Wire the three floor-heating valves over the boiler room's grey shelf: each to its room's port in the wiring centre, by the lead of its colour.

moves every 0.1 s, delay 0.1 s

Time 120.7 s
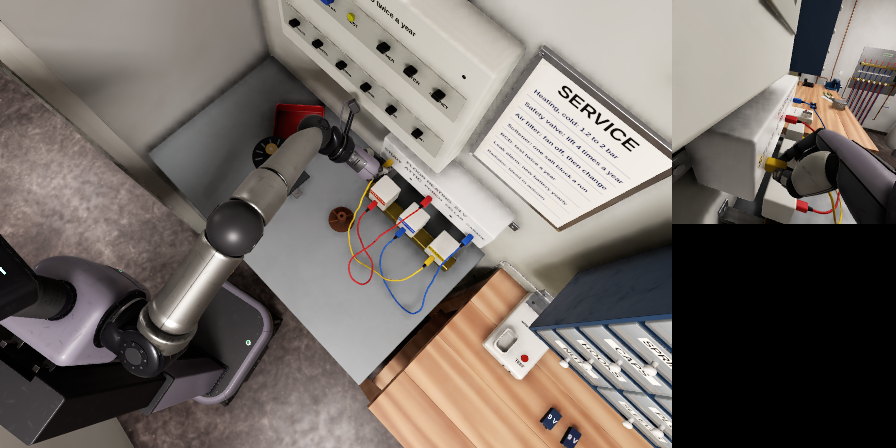C574 R528737354552577535556500417000t510538602i512557606m506538552r492537547e459673298

R500499497t499501499i500502500
R501499496t499500499i500504500
R501499494t500503499i500500499
R496494489t500502499i500500499
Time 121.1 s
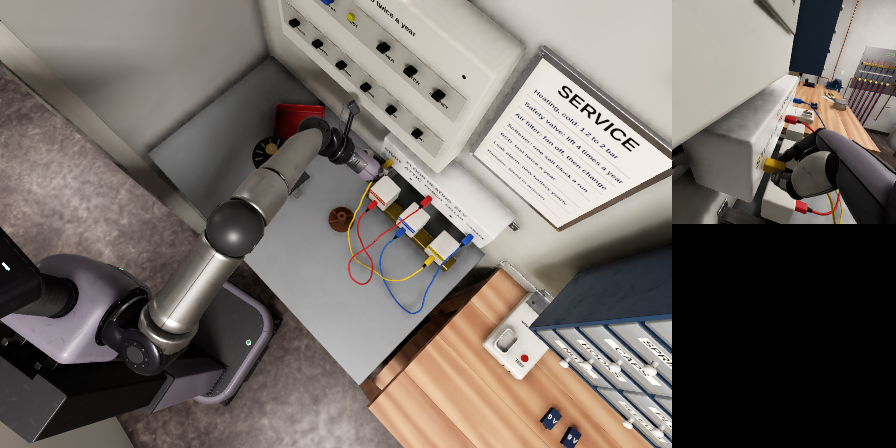C574 R528737353552577536557500418001t509535602i512560607m506538552r492537547e460672297

R489489485t501495500i500505500m500500501r500500501
R478481478t502480501i500512500m500499505r500499504
R468474473t504473500r500499504e482464476
R460470469t503480501i501505499m500500505r500499504e477459471
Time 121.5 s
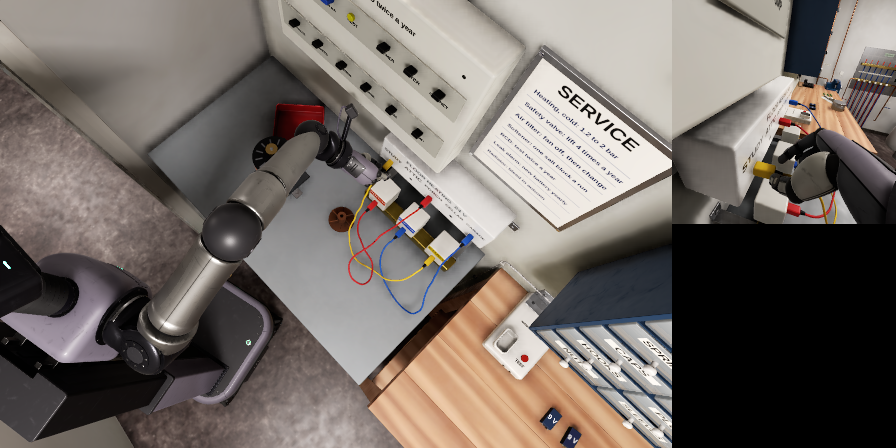C574 R525734348552577536557500418015t510524604i512566606m506537555r492536549e457664291

R457469468t501491500i500500499m500500505r500499504
R459472470t500499501m500500505
R464476473i500499500r500499503
R472481479r500499502
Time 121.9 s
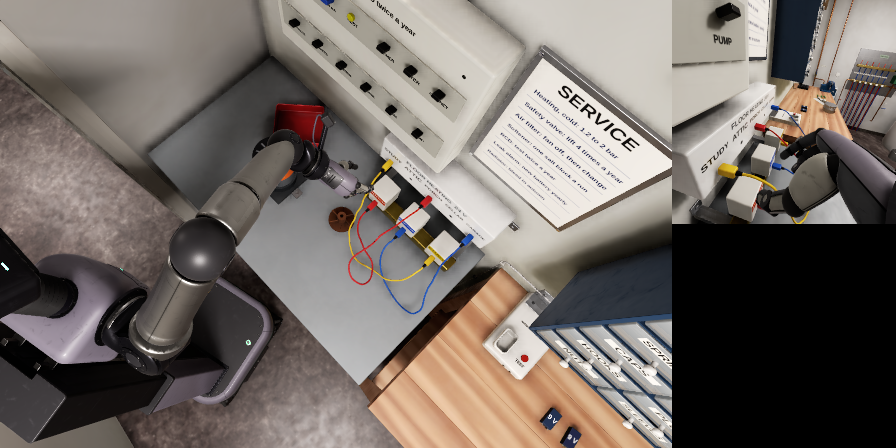C574 R512724338552577536557500418030t512510604i512568605m506537561r492535554e449652281

R479486485
R487492492
R493496496
hold
